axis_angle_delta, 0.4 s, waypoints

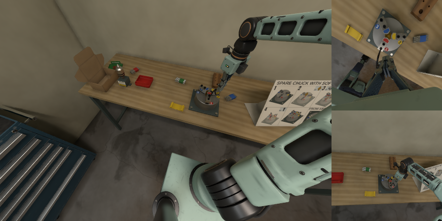R 504 0 1071, 0 -1 -100, 75 -66 1, 0. Base. Camera -13 156 1516, 52 17 -84, 31 -95 0

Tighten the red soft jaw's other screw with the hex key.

position: -0.6 2.5 2.4; rotation: -0.35 -0.93 -0.11 0.1; gripper: 2.9
base: 0.0 0.0 0.0
